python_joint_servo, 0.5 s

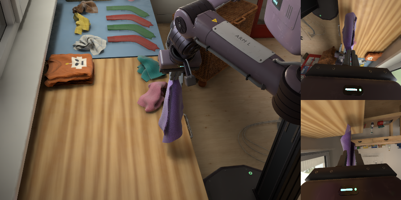R joints 1 49 -30 89 -49 26 8, 395 -134 928, 18 91 -38, -98 19 -2, 23. L joints 78 44 -77 109 -72 5 64, 449 45 1120, 0 -46 -89, 100 0 0, 3. Torso joints 888. Base. Camera 645 842 1717, -12 -75 -65, -99 13 3
right.servo_j([0.011, 0.857, -0.521, 1.561, -0.851, 0.456, 0.146])
right.gripper.move(0.023)
left.servo_j([1.354, 0.767, -1.349, 1.902, -1.253, 0.085, 1.120])
left.gripper.move(0.003)
torso.move(0.888)
base.move(0.000, 0.000, 0.000)

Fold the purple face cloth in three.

right.servo_j([-0.109, 0.736, -0.492, 1.634, -0.698, 0.383, 0.175])
right.gripper.move(0.020)
left.gripper.move(0.000)
base.move(0.000, 0.000, -0.001)
